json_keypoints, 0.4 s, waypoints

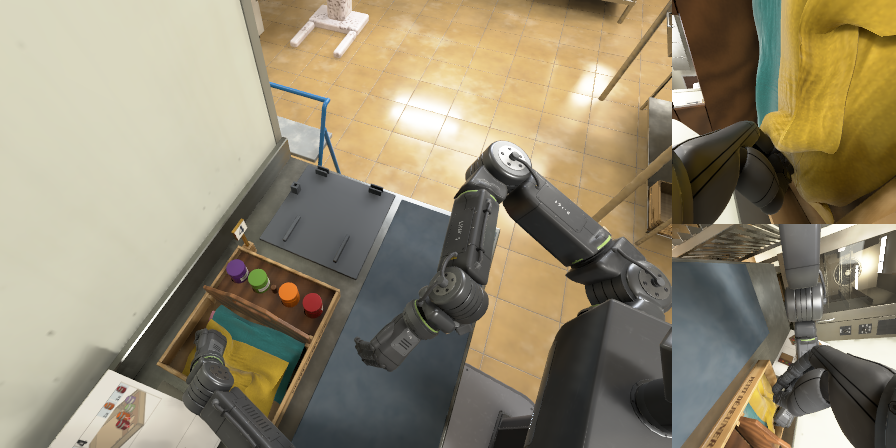R 428 98 193, 58 6 -81, -4 100 4, 0, tips 12 37 103, 18 44 105, 3 41 105, -10 42 103, -23 43 92. L 777 262 21, 67 30 -68, -19 96 23, 0, tips 17 -37 68, 14 -40 105, 5 -37 63, -9 -33 56, -19 -33 50. Base. Camera 391 239 857, 29 -44 -85, -86 -51 -3
{"right": {"points": [358.3, 91.2, 289.9, 428.7, 88.0, 192.3, 427.9, 108.0, 193.1], "thumb": [12.2, 36.6, 103.4], "index": [17.9, 44.2, 105.4], "middle": [3.1, 41.2, 105.3], "ring": [-10.4, 41.9, 102.5], "little": [-23.3, 43.3, 92.2]}, "left": {"points": [696.3, 226.6, 103.3, 774.7, 271.7, 23.7, 778.5, 252.6, 19.2], "thumb": [17.5, -36.8, 68.1], "index": [14.4, -40.0, 104.6], "middle": [5.2, -36.8, 62.7], "ring": [-8.9, -33.3, 55.6], "little": [-18.9, -32.6, 50.5]}, "base": [0.0, 0.0, 0.000]}

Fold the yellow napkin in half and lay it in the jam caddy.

{"right": {"points": [358.5, 91.7, 289.9, 428.9, 88.4, 192.2, 428.1, 108.5, 193.1], "thumb": [13.1, 39.8, 102.6], "index": [17.6, 42.1, 104.5], "middle": [3.4, 39.9, 104.3], "little": [-23.3, 42.9, 92.2]}, "left": {"points": [699.6, 233.6, 100.7, 777.8, 281.8, 22.8, 781.7, 262.7, 17.5], "thumb": [17.5, -37.2, 67.9], "index": [13.5, -44.0, 105.5], "middle": [5.2, -36.9, 62.9], "ring": [-8.8, -33.3, 55.5], "little": [-18.9, -32.6, 50.4]}, "base": [0.1, -0.1, 0.000]}
